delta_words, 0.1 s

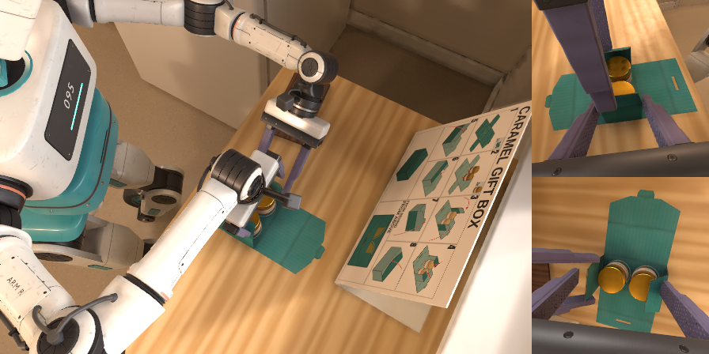R -34 828 297, 11 98 18, -51 21 -83, 128. L -14 853 356, -36 72 -59, -85 0 52, 68. Base. Camera 925, -3 92 39, 100 3 0

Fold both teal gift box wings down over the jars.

R right 1 down 5 near 1 tipnear 4 tipleft 2 L right 0 tipaway 0 close 2 B500500500
